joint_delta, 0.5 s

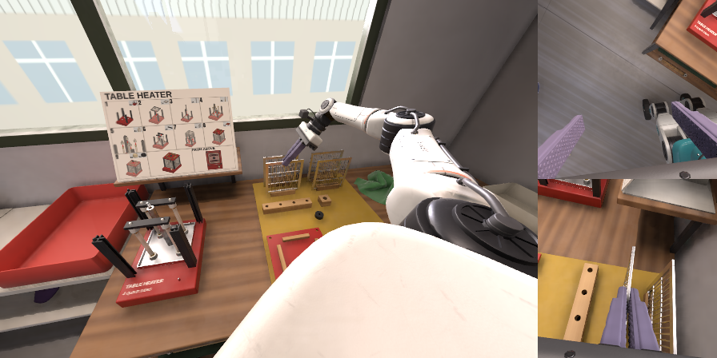R joints 96 79 -105 47 133 -78 -90, 477 -613 195, 42 41 -81, 76 -64 6, 4. L joints 155 52 -122 91 127 -112 35, 380 330 474, 0 0 -100, 0 -100 0, 128. Torso joints 387. Base. Head -51 37. Camera 125 -68 590, 50 -62 -60, -78 -63 0

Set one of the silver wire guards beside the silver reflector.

R611549578643371430665496 B500500500 E500500
